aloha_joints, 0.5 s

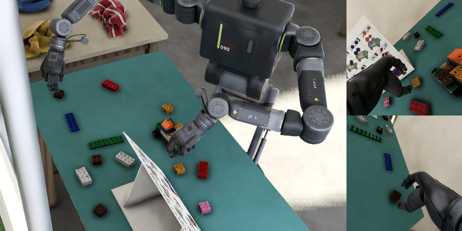R joints 79 101 -100 86 124 -36 -48, 344 -610 63, 0 0 -100, 98 22 0, 45, tips 15 17 124, 24 77 125, 6 76 125, -10 40 67, -22 39 60. L joints 79 26 -87 108 51 -63 46, 458 -26 103, 0 0 -100, -75 66 0, 45, tips 15 -17 124, 24 -76 125, 6 -77 125, -10 -40 66, -22 -39 60. Torso joints 259. Base. Camera 1529 339 1341, -68 -26 -69, -43 90 8
[1.380, 0.461, -1.518, 1.881, 0.882, -1.100, 0.804, 0.47, 0.015, -0.017, 0.124, 0.024, -0.076, 0.125, 0.006, -0.077, 0.125, -0.010, -0.040, 0.066, -0.022, -0.039, 0.060, 1.387, 1.767, -1.754, 1.505, 2.165, -0.626, -0.846, 0.47, 0.015, 0.017, 0.124, 0.024, 0.077, 0.125, 0.006, 0.076, 0.125, -0.010, 0.040, 0.067, -0.022, 0.039, 0.060, 0.259, 0.000, 0.000, 0.000]

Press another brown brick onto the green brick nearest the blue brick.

[1.380, 0.461, -1.518, 1.881, 0.882, -1.100, 0.804, 0.46, 0.015, -0.017, 0.124, 0.024, -0.077, 0.125, 0.006, -0.077, 0.125, -0.010, -0.040, 0.066, -0.021, -0.039, 0.059, 1.378, 1.712, -1.865, 1.454, 2.299, -0.531, -0.976, 0.47, 0.015, 0.017, 0.125, 0.024, 0.076, 0.125, 0.007, 0.077, 0.125, -0.010, 0.040, 0.067, -0.021, 0.039, 0.060, 0.259, 0.000, 0.000, 0.000]
